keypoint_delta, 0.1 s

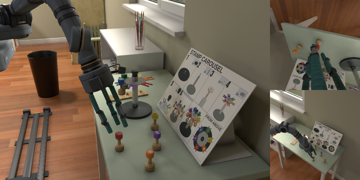R -65 466 740, 36 92 -17, -84 40 38, 47. Camera 570, 0 42 91, 100 1 0

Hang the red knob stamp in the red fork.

R501511500495503503507497498
